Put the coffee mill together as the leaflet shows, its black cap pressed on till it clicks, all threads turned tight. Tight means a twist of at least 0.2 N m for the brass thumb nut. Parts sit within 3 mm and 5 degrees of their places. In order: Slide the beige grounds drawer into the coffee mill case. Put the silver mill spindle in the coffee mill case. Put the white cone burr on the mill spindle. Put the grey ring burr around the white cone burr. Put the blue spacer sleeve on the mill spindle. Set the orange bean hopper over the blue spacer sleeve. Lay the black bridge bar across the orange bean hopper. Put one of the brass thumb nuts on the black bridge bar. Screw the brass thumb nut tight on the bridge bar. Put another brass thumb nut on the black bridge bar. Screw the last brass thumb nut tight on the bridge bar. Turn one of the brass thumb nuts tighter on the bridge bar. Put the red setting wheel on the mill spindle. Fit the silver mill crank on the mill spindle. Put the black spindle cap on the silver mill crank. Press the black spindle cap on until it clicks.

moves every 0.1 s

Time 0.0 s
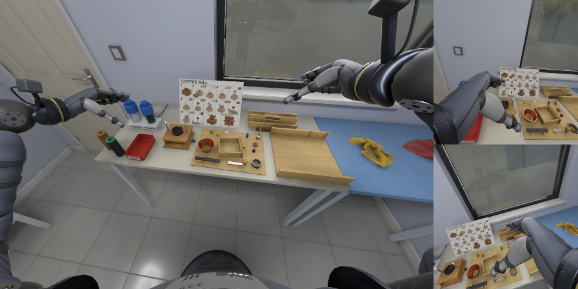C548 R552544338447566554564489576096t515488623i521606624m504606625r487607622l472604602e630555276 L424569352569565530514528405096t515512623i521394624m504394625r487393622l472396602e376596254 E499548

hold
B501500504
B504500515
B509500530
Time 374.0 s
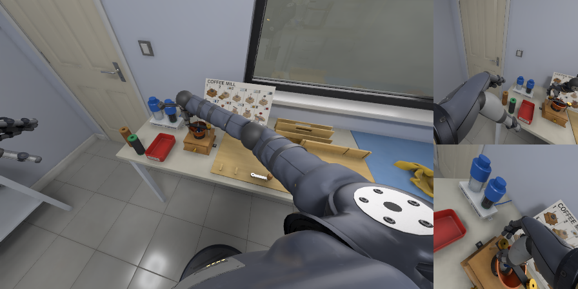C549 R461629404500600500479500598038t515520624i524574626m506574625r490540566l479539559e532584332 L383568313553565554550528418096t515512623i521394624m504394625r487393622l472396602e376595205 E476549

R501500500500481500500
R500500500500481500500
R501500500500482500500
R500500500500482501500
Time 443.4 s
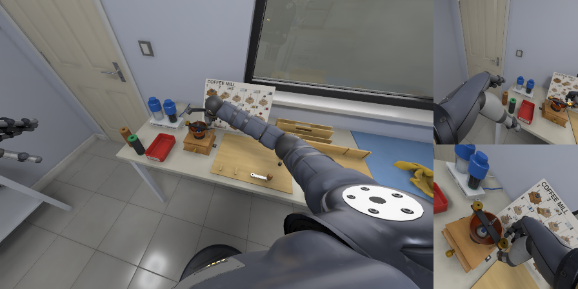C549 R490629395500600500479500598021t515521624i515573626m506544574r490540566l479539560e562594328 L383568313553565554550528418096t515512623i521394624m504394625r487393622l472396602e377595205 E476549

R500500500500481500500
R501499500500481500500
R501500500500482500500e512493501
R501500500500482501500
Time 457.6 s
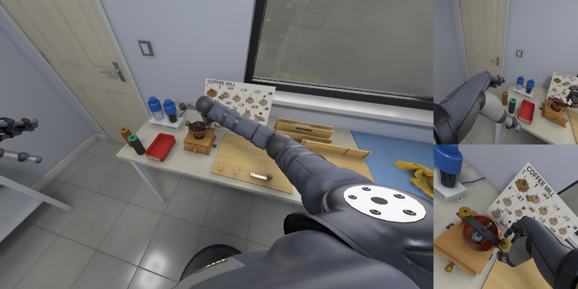C549 R490629396500600500514500599021t515521624i515572625m507543574r490540563l479539559e555595329 L383568313553565554550528418096t515512623i521394624m504394625r487393622l472396602e377595205 E476549

Rr500500502
Rr500500502
Rr500500502
hold
R500500500500496500500
R500500500500488500500
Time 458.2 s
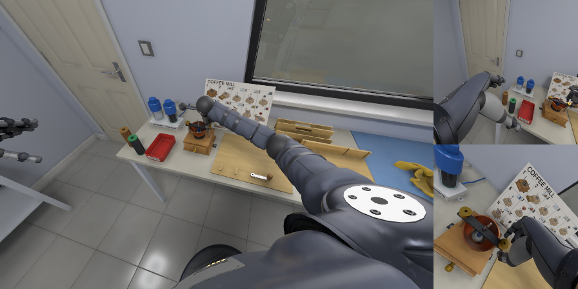C549 R490629396500600500512500599021t515521624i515572625m507543574r490540566l478539559e555595329 L383568313553565554550528418096t515512623i521394624m504394625r487393622l472396602e377595205 E476549

R501500499500483500500e517496500
R501500499500482501500
R501499500500482501500
R501500500500482500500
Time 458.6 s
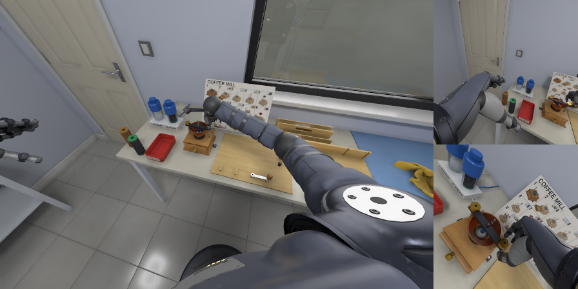C549 R490629396500600500486500599021t515521624i515572625m507543574r490540566l478539559e562594329 L383568313553565554550528418096t515512623i521394624m504394625r487393622l472396602e377595205 E476549

R501500500500482500500
R500500500500482500500
R501500500500482500500
R501499500500482500500
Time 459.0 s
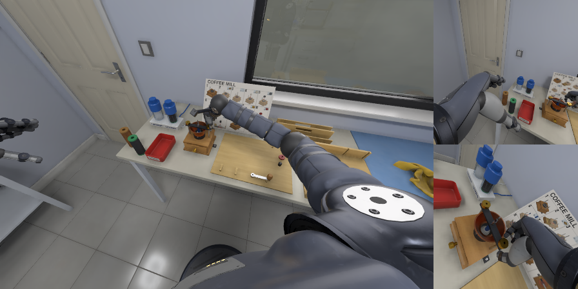C549 R490629396500600500459500591021t515521624i515572625m507543574r490540566l479539559e567592329 L383568313553565554550528418096t515512623i521394624m504394625r487393622l472396602e377595205 E476549

R501499500500482501500
R501500501500482501500
R500500500500486500500
R500499500500493500500
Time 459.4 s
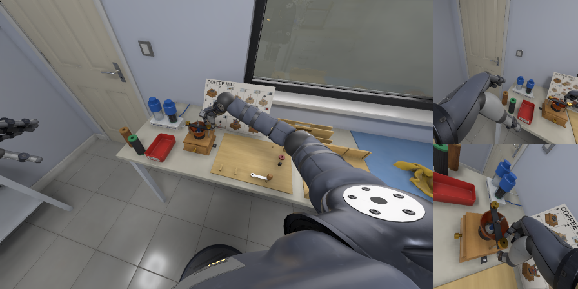C549 R490629396500600500437499578021t515521624i515572625m507543574r490540566l479539559e569591329 L383568313553565554550528418096t515512623i521394624m504394625r487393622l472396602e377595205 E476549

hold
hold
Rt500504500i500496500
Rt500505500i500495500
Ri500495500
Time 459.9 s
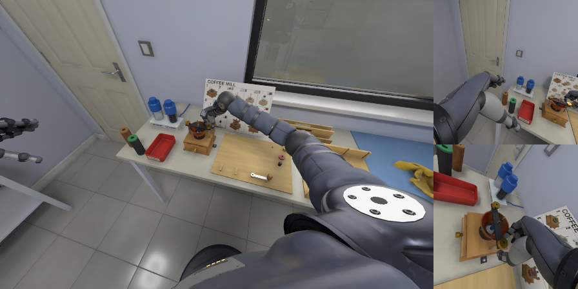C549 R490629396500600500436499577017t515524624i515570626m507543574r490540566l479539559e570591329 L383568313553565554550528418096t515512623i521394624m504394625r487393622l472396602e377595205 E476549

Rt500504500i500495500
Rt500504500i500495500
Rt500504500i500499500
Rt500504500
